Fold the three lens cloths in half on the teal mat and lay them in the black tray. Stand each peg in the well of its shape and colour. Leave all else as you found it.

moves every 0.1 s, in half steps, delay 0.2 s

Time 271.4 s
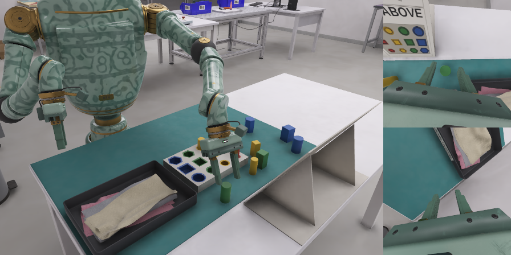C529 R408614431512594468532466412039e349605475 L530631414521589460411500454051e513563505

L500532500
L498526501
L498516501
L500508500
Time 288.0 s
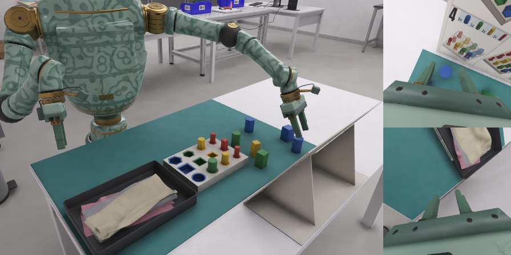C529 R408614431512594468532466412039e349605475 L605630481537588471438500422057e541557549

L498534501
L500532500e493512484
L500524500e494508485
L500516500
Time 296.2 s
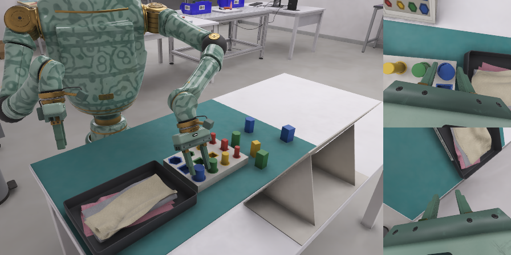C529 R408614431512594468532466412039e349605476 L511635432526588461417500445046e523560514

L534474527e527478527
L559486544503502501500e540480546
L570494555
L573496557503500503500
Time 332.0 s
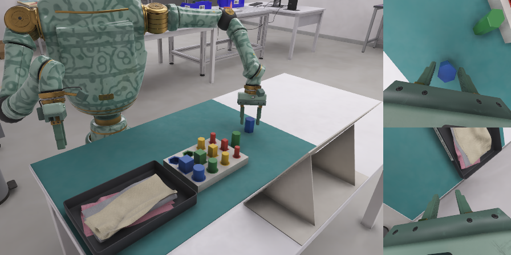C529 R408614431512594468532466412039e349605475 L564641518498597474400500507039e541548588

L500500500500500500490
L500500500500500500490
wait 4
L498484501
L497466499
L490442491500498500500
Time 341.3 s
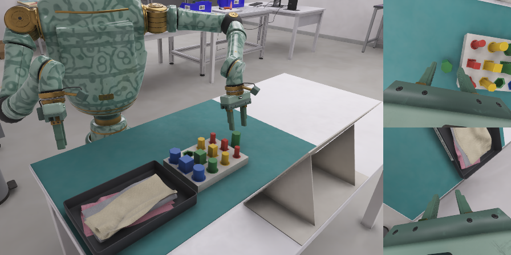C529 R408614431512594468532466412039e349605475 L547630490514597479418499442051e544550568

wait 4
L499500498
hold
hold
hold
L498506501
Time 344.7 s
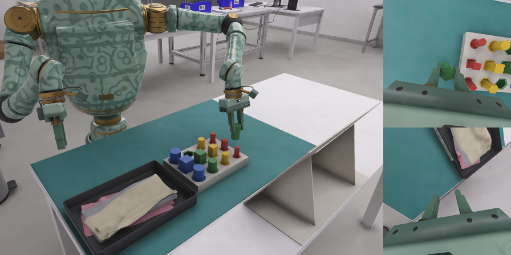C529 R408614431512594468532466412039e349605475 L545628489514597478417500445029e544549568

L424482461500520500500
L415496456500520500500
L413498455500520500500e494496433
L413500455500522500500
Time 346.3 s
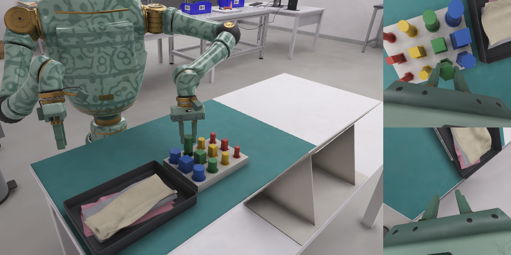C529 R408614431512594468532466412039e349606475 L501631465505597475402500481029e537554535

hold
L501498502
hold
L501498502
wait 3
L499504498
L499510498
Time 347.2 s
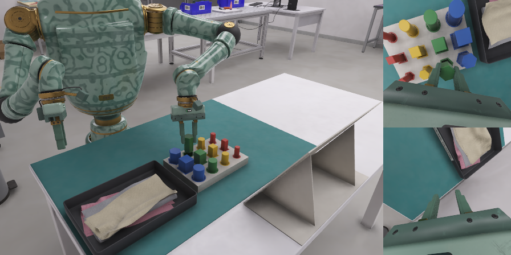C529 R408614431512594468532466412039e349606475 L501631465505597475402500481029e538554535

L499510498
L500508500
L500508500
L500508500
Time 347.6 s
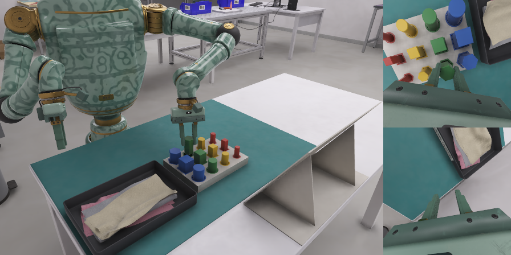C529 R408614431512594468532466412039e349606475 L501633465505597475402500481029e537555534

L498508501
L498506501
hold
hold
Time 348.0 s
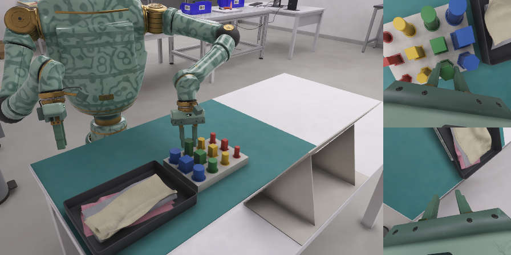C529 R408614431512594468532466412039e349606475 L501635465505597475402500481029e537556534

hold
L501506502
L501512502
L499516503
L501514502
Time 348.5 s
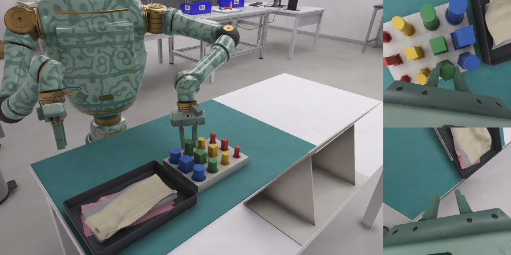C529 R408614431512594468532466412039e349606475 L501636465505597474402500481029e537556534

L501510502
L499506503
L499504503
hold
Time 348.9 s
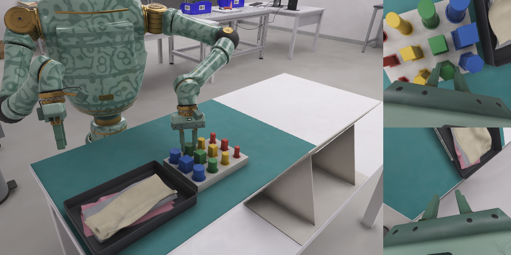C529 R408614431512594468532466412039e349606475 L501639465505597474402500481029e536558534

hold
L501500502500500500511
hold
hold
hold
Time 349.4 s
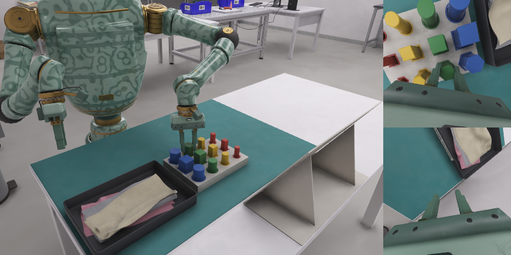C529 R408614431512594468532466412039e349606475 L501639465505597474402500481037e536558534

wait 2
L498490501
L498478501
L500466500
L500460500
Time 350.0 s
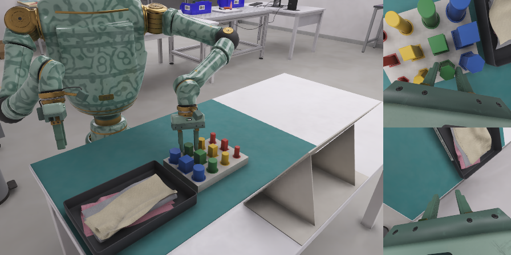C529 R408614431512594468532466412039e349606475 L501639465505597474402500481040e536558534

L501456502
R500500500500500500512 L501454506500500500514
L504446520
R499498503500500500512 L508440538500500500531e516464537
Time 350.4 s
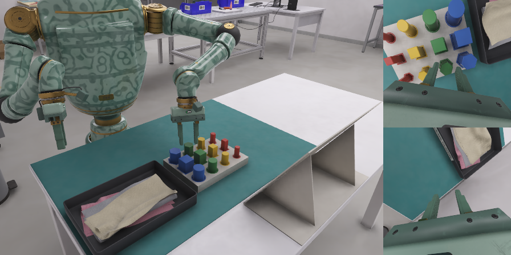C529 R408614431512594468532466412039e349606475 L501631465505596474402500481040e538554535

L513442553
R498498501500500500512 L516448561502498499540
R500500500 L522464569503494501500
R500500500500500500511 L527478576503492501534
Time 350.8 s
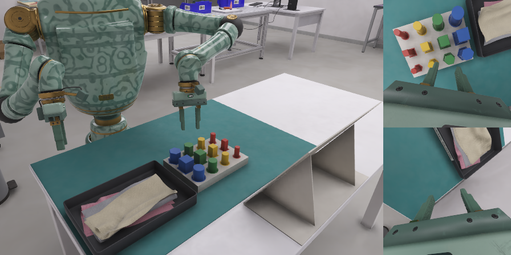C529 R408614432512594468532466412063e349605475 L503619472505596474402500481040e541548543

L528486579500492500500
R501498502500500500512 L526486580500490500509
L529486581502490499500
R500498500500500500512 L528486579502490499509
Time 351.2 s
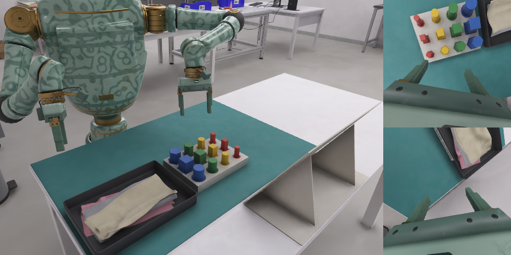C529 R408614431512594468532466412086e349606475 L508613487506596474403500477089e544546560

L528488579502492499500
L527488576502492499504
L520490561501492502500
L514492542
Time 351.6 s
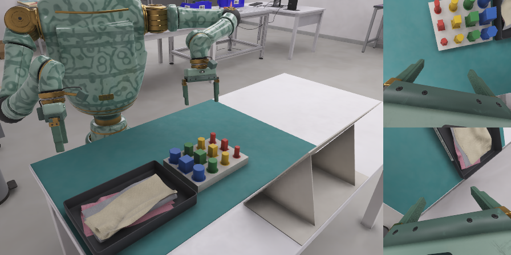C529 R408614431512594468532466412110e349605475 L514610504508596475405500470107e543546581

L508498523502498499500
L503500507
hold
hold
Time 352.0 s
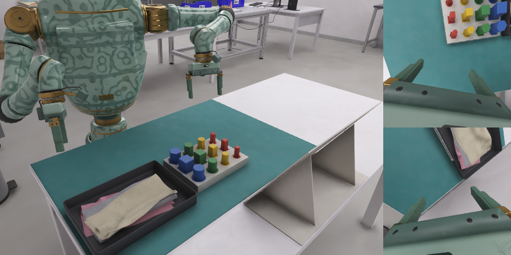C529 R408614432512594468532466412110e349605475 L517608514508596475406500467110e539546594

hold
hold
hold
hold
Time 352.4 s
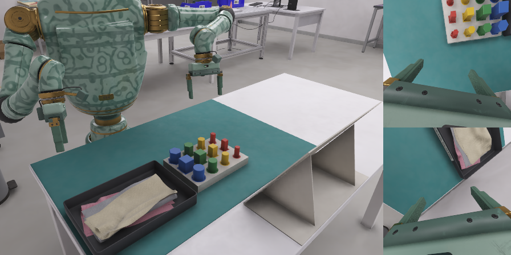C529 R408614432512594468532466412110e349605475 L517608514509597476406500467110e539546593

hold
hold
hold
hold
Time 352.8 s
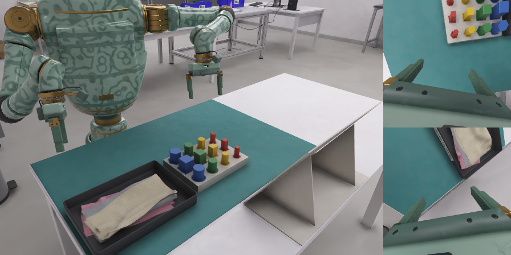C529 R408614431512594468532466412110e349605475 L517608514509597476406500467110e539546593

hold
hold
hold
hold
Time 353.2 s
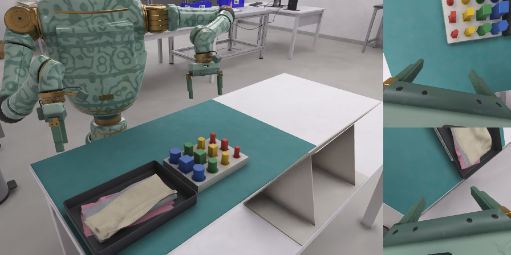C529 R408614431512594468532466412110e349605475 L517608514509597476406500467110e539546593

done
